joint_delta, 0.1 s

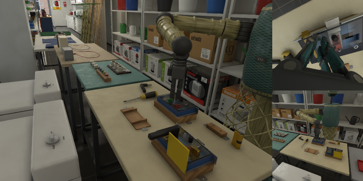R joints 98 34 78 107 93 81 -72, 698 -48 79, 0 -2 -100, 59 81 -1, 11. Torso joints 639. Camera 1216 625 452, -38 -83 -40, -91 41 2

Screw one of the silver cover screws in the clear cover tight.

R505502495502505497579489 T499
